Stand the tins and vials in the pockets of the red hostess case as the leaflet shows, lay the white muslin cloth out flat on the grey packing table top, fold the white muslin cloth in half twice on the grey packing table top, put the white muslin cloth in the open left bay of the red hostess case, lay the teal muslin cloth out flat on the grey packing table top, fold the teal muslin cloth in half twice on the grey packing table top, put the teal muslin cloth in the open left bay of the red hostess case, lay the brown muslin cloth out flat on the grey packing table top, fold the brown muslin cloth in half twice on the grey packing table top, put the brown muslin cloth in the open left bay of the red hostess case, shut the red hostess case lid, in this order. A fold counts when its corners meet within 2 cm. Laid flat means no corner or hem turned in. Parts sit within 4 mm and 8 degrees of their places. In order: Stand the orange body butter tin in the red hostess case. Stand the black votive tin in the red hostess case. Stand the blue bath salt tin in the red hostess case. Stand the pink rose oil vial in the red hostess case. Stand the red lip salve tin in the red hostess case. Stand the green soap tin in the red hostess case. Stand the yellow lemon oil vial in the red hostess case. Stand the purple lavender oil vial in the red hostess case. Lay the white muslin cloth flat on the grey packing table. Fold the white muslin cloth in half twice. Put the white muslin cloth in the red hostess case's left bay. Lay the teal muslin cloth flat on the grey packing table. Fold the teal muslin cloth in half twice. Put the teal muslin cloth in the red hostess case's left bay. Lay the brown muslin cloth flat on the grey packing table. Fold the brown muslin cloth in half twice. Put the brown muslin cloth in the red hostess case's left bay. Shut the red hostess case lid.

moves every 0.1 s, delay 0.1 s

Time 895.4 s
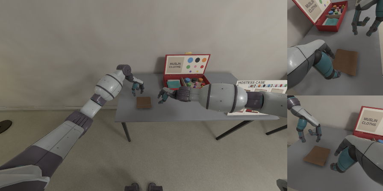C548 R540655378457590501500498600020t521530653i522586655m509554592e654567294 L495659402496595469422477441035t522480653i521404655m509445593e419621311 E500548

R507503478510500501500 L507502495506517498500
R507503478510500501500 L508501495505518498500
R507504478510500501500 L508501495505518498500
R507505478510500500500 L509501495505517498500
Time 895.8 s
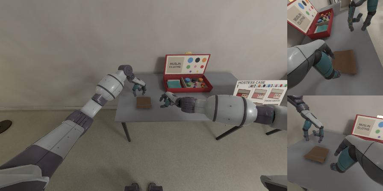C548 R543656369456589514499484599020t521530653i522586655m509554592e660572283 L498659400491597479409484462035t522480653i521404655m509445593e419620311 E500548

R507506478510500500500 L508504495505517498500
R506506478510500501500 L508503496505517497500
R506507478510500501500 L508503496504517497500
R506507478510500501500e506510477 L509504496504517497500
